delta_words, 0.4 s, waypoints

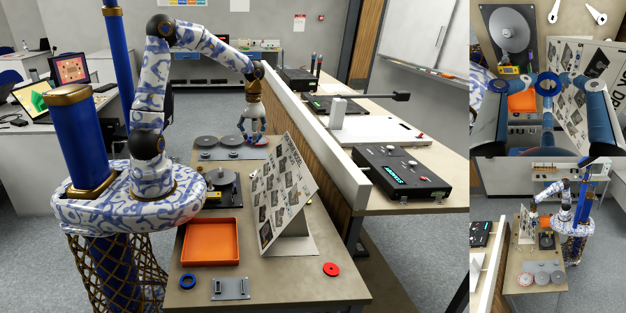R 71 449 996, 1 100 0, 89 -1 -46, 41, tips 0 -27 146, 25 14 146, -25 15 146. Base. Camera 1512, 0 47 88, 100 0 0

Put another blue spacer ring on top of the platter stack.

R left 114 down 110 away 57 tipaway 0 close 15t500510497i487493495m514492495 B500500500
